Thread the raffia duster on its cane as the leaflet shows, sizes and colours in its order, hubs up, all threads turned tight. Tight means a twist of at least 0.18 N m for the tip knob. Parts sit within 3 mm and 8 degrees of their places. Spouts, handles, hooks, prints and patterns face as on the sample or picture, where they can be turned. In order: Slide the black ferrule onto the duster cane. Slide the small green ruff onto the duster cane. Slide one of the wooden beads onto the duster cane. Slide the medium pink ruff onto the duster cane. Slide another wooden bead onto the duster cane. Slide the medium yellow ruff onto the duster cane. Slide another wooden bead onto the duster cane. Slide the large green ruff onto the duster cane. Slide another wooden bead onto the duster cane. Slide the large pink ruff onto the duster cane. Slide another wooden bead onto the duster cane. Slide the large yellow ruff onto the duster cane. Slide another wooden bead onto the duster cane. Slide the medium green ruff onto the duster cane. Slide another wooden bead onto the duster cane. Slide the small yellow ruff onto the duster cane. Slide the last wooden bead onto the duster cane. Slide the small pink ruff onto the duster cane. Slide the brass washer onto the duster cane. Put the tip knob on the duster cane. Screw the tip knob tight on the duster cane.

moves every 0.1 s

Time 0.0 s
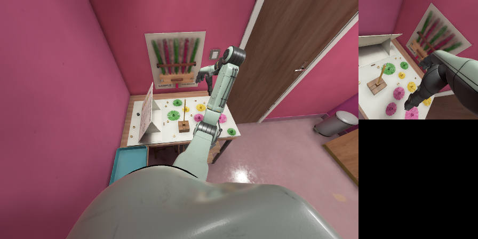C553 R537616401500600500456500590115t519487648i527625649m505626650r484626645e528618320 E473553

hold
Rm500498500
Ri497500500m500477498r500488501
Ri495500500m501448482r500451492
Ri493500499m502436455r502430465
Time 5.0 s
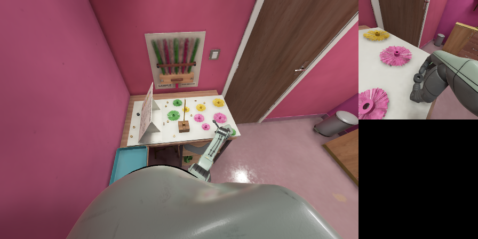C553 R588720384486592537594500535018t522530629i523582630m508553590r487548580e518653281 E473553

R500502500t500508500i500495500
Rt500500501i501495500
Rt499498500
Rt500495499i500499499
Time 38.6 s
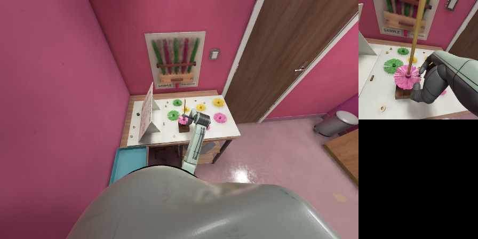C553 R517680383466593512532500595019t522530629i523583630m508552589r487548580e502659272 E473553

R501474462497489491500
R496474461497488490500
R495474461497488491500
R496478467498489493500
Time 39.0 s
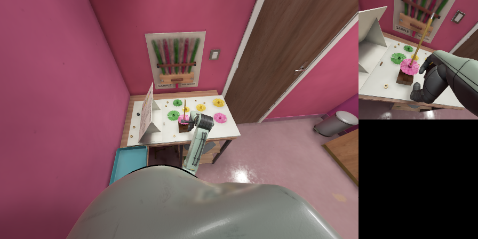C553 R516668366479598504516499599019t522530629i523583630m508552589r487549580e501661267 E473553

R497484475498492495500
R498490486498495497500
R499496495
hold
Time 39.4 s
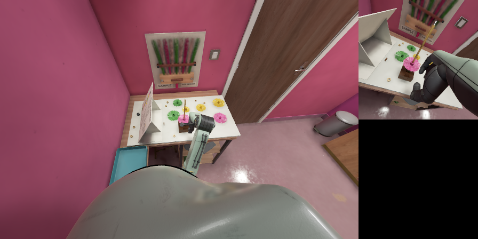C553 R515665360483598502510500600019t522530629i523583630m508552589r487549580e501661266 E473553

hold
R500500500
B504500496
B513500487
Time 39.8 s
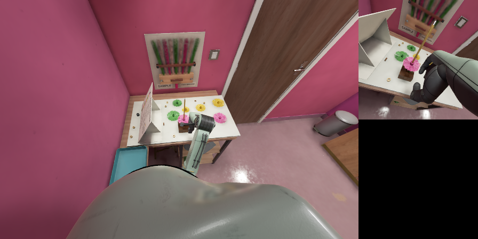C553 R515665361482598502509500600019t522530629i523583630m508552589r487549580e500661266 E473553

B524499475
B535499464
R500502503 B545498456
B551498449
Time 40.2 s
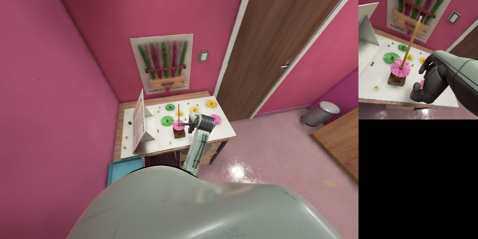C553 R516665360482598502510500600019t522530629i523583630m508552589r487549580e501661263 E473553

B554497446
B553497446
B550498451
B544498458
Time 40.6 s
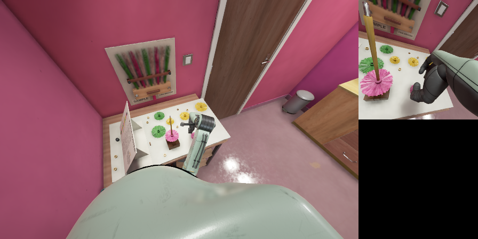C553 R516665360482598501509500600019t522530629i523583630m508552589r487549580e501661263 E473553

B535499464
B524499475
B512499488
R500498498
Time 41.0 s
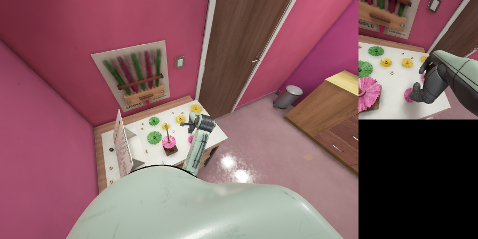C553 R516665360482598501509501600019t522530629i523583630m508552589r487549580e501661265 E473553

hold
hold
hold
hold
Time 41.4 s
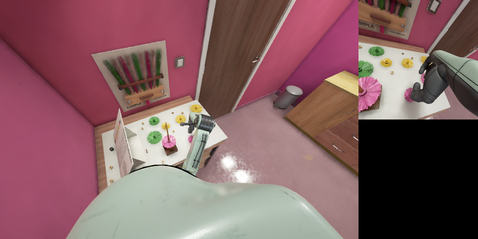C553 R515665361482598501509500600019t522530629i523583630m508552589r487549580e501661266 E473553

hold
hold
hold
hold
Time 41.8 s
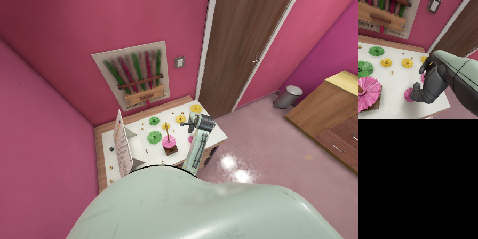C553 R515665361482598501509500600019t522530629i523583630m508552589r487549580e501661266 E473553

B500500500
E509501
E529503
E548506
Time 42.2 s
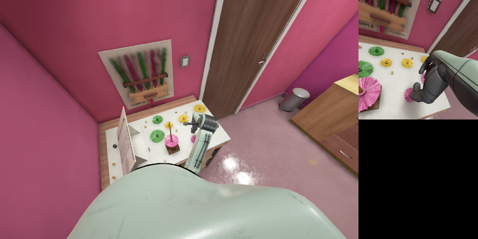C553 R521665360482598502513500599019t522530629i523583630m508552589r487549580e502661266 E475554

E552506
E536505
hold
hold
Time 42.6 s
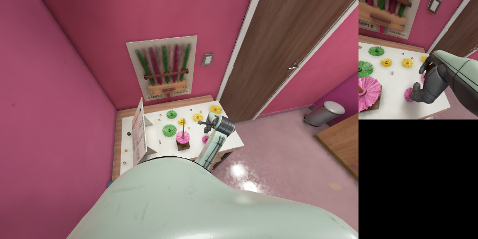C554 R543665354483598505531500595019t522530629i523583630m508552589r487549580e508661265 E486555

hold
hold
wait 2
R491496508
R480491516
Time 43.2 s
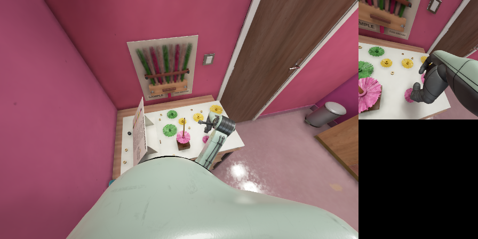C554 R542664355483598505531500595019t522530629i523583630m508552589r487549580e508660266 E486555

R470487523500499500500
R462486527
R457488527500498500500
R455491525500497500500
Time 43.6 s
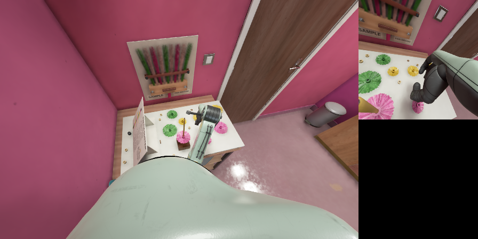C554 R526659366483598505530501596019t522530629i523583630m508552589r487549580e506659273 E486555

R453495522501496500500
R451499519501496500500
R451502516500495501500
R450505515500494501500
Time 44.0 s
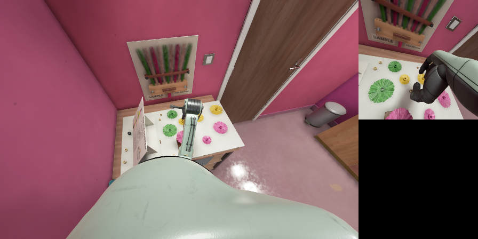C554 R507657375484599504524500597019t522530629i523583630m508552589r487549580e500658279 E486555

R452509516501493500500
R452512517501492501500
R455517518500491501500
R458521521500490500500
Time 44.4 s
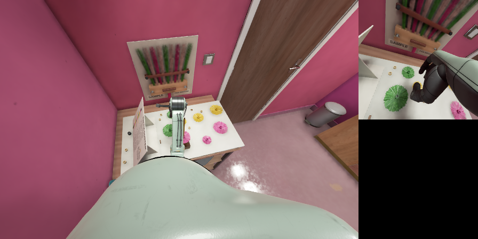C554 R483663383483599501512501599019t522530629i523583630m508552589r487549580e494657282 E486555

R462525523501489501500
R465530525501489501500
R470534526501488501500
R475536527501487501500
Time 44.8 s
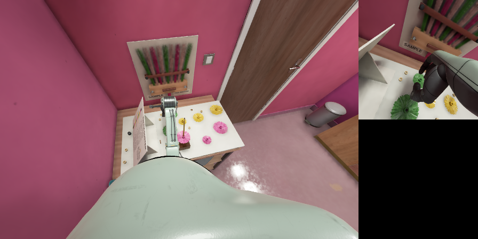C554 R468676394483599498494501600019t522530629i523583630m508552589r487549580e491654287 E486555

R481539528501487501500
R486539528501488500500
R491537525502489500500
R494535523502489501500
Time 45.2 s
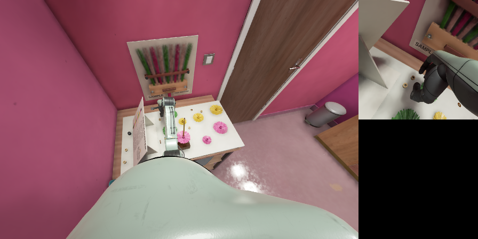C554 R460693406484599494475501597019t522530629i523583630m508552589r487549580e489650296 E486555

R496534521501491501500
R497533518501493501500
R498533516501495500500
R499529512501497500500
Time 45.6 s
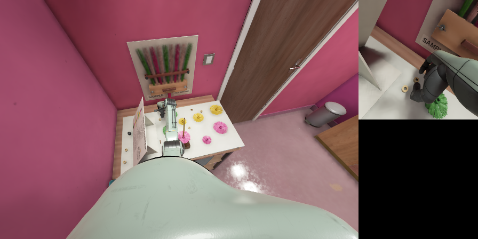C554 R458706413484598492464501593019t522530629i523583630m508552589r487549580e489643307 E486555

R500524507
R501514503
hold
R501500500501500500500
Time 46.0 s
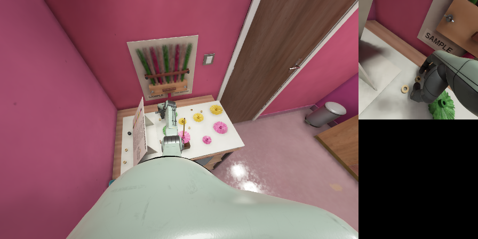C554 R457714416484598493462501592019t522530629i523583630m508552589r487549580e489640310 E486555

R501501500
hold
hold
R501504504
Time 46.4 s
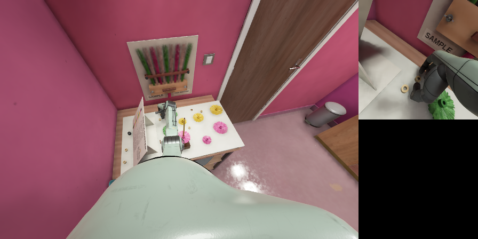C554 R457715416484598493462500592019t522530629i523583630m508552589r487549580e489640310 E486555

R501510507t500501500i500499500
R500511506t500505500i500495500
R500510503t500508500i501492500
R500506500t500510500i500495500
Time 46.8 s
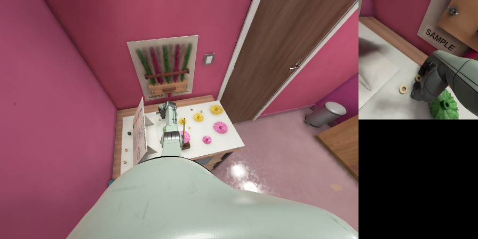C554 R458719418484598493462500592014t522532629i523580631m508552589r487549580e489636315 E486555

Ri501495500
R500501499t500495500i500499500
Rt501495499i501497499m500500499r500500498
Rt501499498i501495497m500500496r500500496
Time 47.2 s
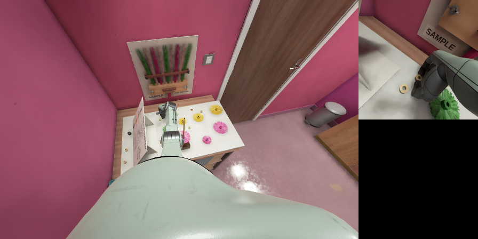C554 R458719418484598493462500592009t522535628i524575630m508552589r487549579e489636315 E486555

Rt501504499i501494498
Rt500504499m500500496r500500496
R500496500t500504499i500496499m500500496r500500497e500496500
R500489500t500503500i500497500m500500496r500500497e500489500
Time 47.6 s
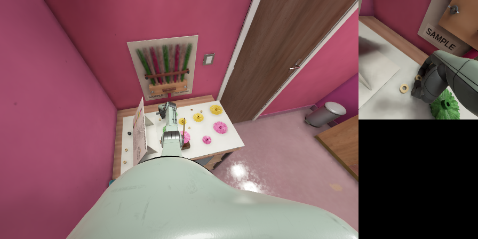C554 R458720418484598493462500592006t523537628i524572630m508553584r487549574e489636315 E486555

R500481501t500501500i500498500m500500496r500501497e500482500
R500476500e500481499
R500475500r500501498e500482498
R500479499r500501500e500482499
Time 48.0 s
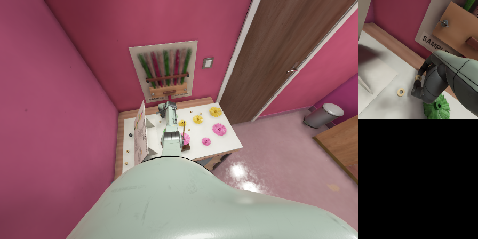C554 R458718418484599493462500592006t523537628i524572630m508553580r487550571e489637314 E486555

R500480500e500481500
R500481500e500480500
R500480500e500480500
R500481500e500479501
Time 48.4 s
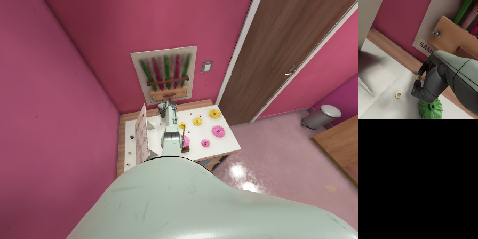C554 R458718418484598493462500592006t523537628i524572630m508553580r487550571e489637314 E486555

R500483500m500500501e500479502
R500487500e500478503
R500494500e500487502
hold
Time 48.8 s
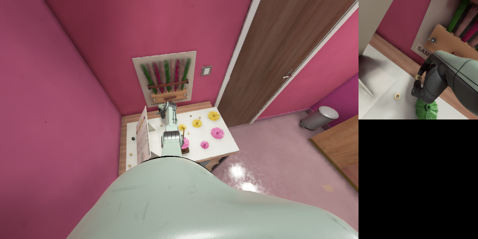C554 R458720418484598493462500592006t523537628i524572630m508552580r487550571e489636315 E486555

hold
hold
hold
R502493494500501500500
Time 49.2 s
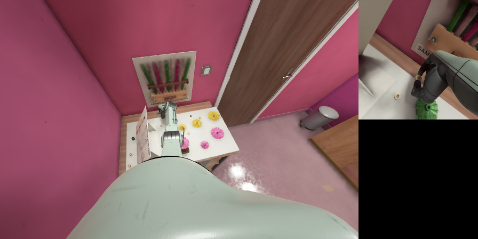C554 R458720418484598493462500592006t523537628i524572630m508552580r487550571e489636315 E486555

R505486488500503500500
R507482483500504500500i501497498
R508479481500504500500i501496498m500501499
R509478479500504500500t500502499m500501498r500500499
